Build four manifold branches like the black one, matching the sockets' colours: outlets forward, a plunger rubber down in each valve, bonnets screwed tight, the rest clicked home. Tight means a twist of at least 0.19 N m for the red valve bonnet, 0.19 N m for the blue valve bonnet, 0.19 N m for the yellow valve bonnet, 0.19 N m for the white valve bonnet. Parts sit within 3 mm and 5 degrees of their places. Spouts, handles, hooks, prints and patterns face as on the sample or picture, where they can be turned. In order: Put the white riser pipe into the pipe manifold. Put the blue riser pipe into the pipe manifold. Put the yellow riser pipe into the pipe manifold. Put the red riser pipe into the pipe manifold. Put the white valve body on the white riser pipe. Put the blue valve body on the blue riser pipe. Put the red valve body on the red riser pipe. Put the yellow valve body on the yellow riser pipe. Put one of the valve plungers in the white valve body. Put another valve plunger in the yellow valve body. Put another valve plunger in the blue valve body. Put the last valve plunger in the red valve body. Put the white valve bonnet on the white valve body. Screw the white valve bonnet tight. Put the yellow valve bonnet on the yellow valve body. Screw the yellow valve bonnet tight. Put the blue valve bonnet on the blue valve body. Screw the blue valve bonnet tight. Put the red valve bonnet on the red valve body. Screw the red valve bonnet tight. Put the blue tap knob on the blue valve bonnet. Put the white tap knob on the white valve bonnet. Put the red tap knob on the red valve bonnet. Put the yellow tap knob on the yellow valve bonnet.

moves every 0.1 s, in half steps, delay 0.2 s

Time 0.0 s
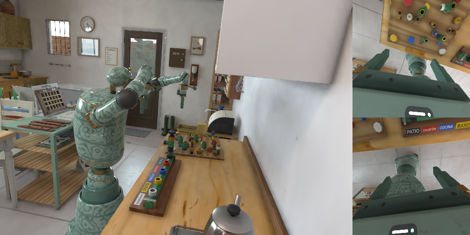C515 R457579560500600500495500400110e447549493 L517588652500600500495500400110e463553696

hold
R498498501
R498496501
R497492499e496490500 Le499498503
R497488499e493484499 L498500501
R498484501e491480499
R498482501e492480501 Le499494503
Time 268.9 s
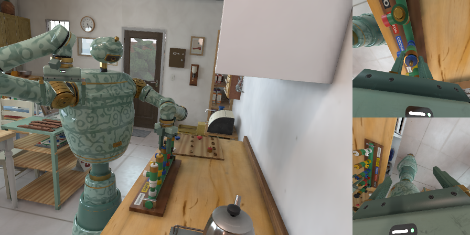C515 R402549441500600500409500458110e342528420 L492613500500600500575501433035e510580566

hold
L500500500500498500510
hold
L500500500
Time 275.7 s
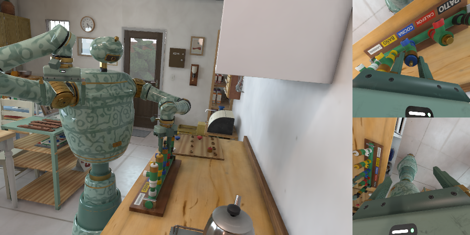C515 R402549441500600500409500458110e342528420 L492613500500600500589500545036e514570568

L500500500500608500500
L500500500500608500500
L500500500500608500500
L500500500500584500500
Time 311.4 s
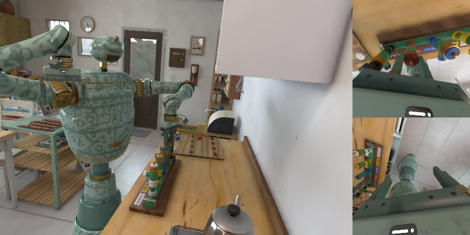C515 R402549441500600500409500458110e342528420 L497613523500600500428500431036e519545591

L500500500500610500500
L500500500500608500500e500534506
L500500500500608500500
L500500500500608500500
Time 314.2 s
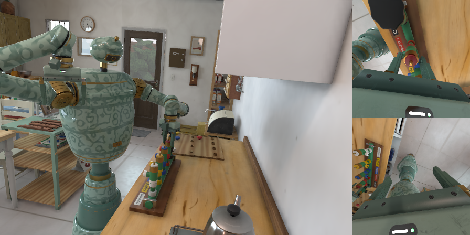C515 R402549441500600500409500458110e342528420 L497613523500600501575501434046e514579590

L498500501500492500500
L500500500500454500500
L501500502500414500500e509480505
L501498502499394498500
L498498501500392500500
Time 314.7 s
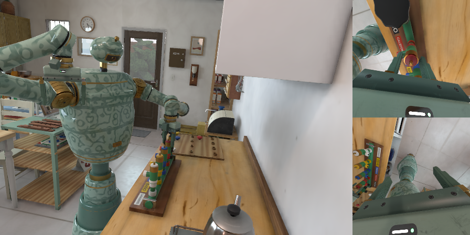C515 R402549441500600500409500458110e342528420 L497613523500600501589501454046e515576591

L500498500500392500500
L500498500500390500500e506474504
L500498500500392500500
L498500501500392500500
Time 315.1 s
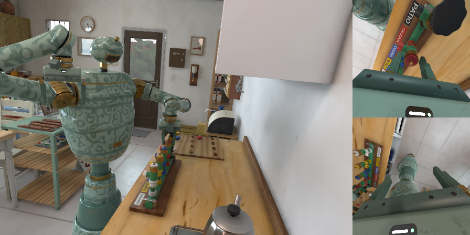C515 R402549441500600500409500458110e342528420 L497613523500600501594500534046e517569591

L498500501500392500500
L500498500500392500500
L501498502500392500500e504478500
L501498502500392500500
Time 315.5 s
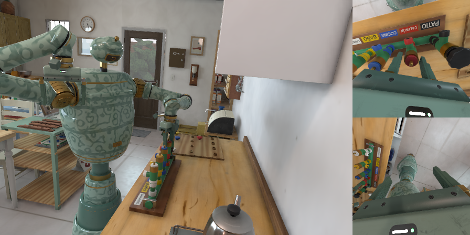C515 R402549441500600500409500458110e342528420 L497613523500600500539500592046e518563592

L498498501500392500500
L498498501500392500500
L500498500500392500500
L500498500500392500500
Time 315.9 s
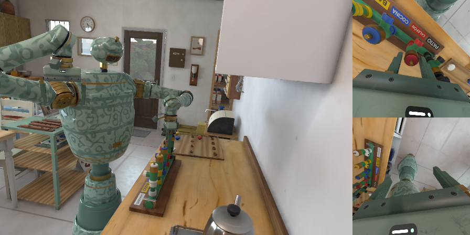C515 R402549441500600500409500458110e342528420 L497613523500600500458500591046e519557592

L500500500500392500500
L500500500500394500500e500480496
L498498501500394500500
L498498501500392500500
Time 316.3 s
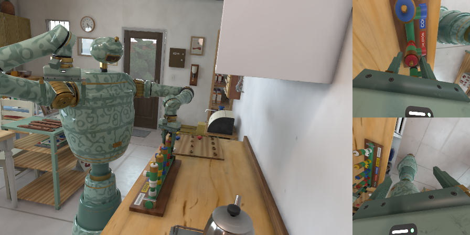C515 R402549441500600500409500458110e342528420 L497613523500600500405500531046e520552591

L500498500500390500500
L500498500500392500500
L498500501500394500500e500482500
L498500501500394500500
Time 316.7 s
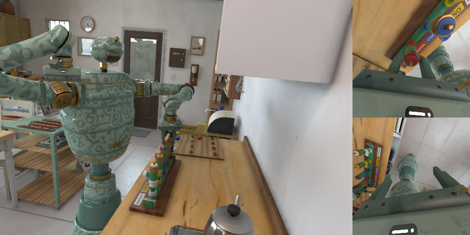C515 R402549441500600500409500458110e342528420 L497613523500600500413500450046e520546591

L500498500500392500500
L500498500500392500500
L500500500498392501500
L500500500498400501500
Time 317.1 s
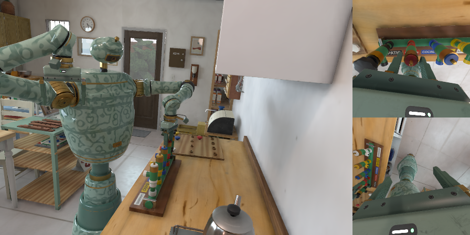C515 R402549441500600500409500458110e342528420 L497613523500600501477501403046e519541589

L498498501500438500500
L498498501500478500500
hold
L501500502500502500495
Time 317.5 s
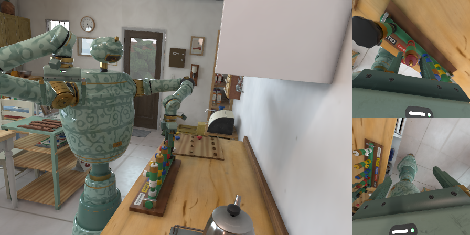C515 R402549441500600500409500458110e342528420 L497613523500600500535500406046e519537589

hold
L500500500500500500495
hold
L500498500500500500495
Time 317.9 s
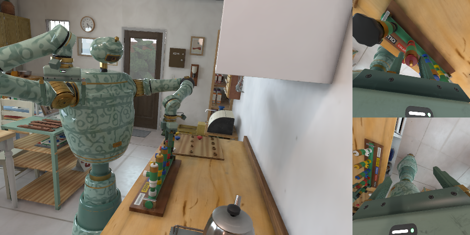C515 R402549441500600500409500458110e342528420 L497613523500600500535500406036e519537589

hold
L500498500500508500500
L498500501500544500500
L498500501500584500500
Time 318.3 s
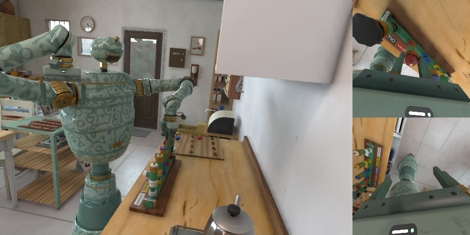C515 R402549441500600500409500458110e342528420 L497613523500600500534500406036e519538589

L500500500500602500500
L500500500500604500500e503528507
L500500500500604500500
L500500500500604500500
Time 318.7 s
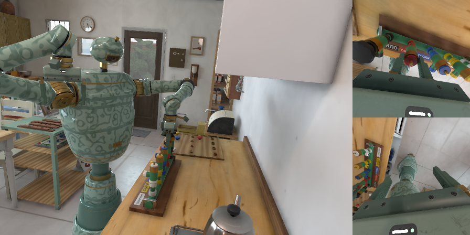C515 R402549441500600500409500458110e342528420 L497613523500600500473500404036e519543590

L498500501500604500500
L500500500500604500500
L500500500500604500500
L500500500500604500500e502530504
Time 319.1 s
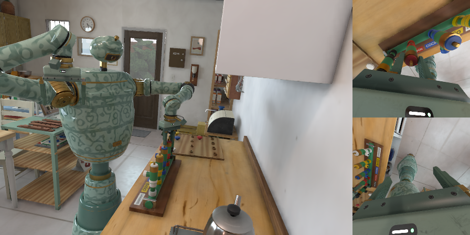C515 R402549441500600500409500458110e342528420 L497613523500600500412500452036e519547591

L500500500500604500500
L500500500500604500500
L501500502500604500500
L501500502500604500500
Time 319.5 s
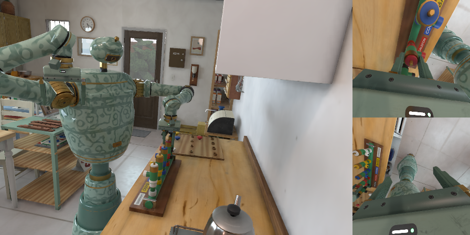C515 R402549441500600500409500458110e342528420 L497613523500600501404500529036e520553591

L500500500500604500500
L500500500500604500500
L500500500500604500500
L500500500500604500500
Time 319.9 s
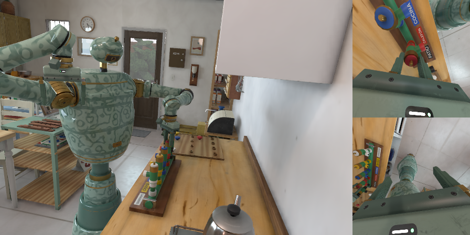C515 R402549441500600500409500458110e342528420 L497613523500600501454499589036e519558592

L500500500500604500500e496530502
L500500500500604500500
L500500500500604500500
L500500500500604500500
